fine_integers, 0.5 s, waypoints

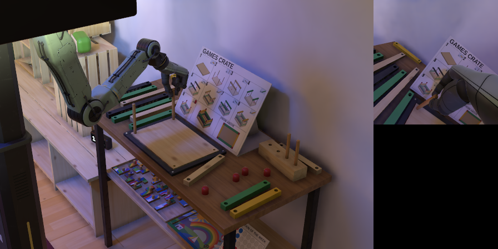R 632 117 142, 0 0 -100, 100 -2 0, 0, tips 19 42 149, 22 68 150, 8 54 76, -14 51 68. Base. Camera -605 -1615 1289, 51 68 -52, 80 -60 0
63182,11695,14199,22372,21978,11,0,1907,4237,14912,2154,6845,15049,841,5361,7630,-1351,5142,6781,0,0,0

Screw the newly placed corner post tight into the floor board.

63225,11690,14189,22380,21985,-20,320,981,4054,14911,3041,6973,15032,842,5357,8131,-1352,5110,7083,2,0,-6
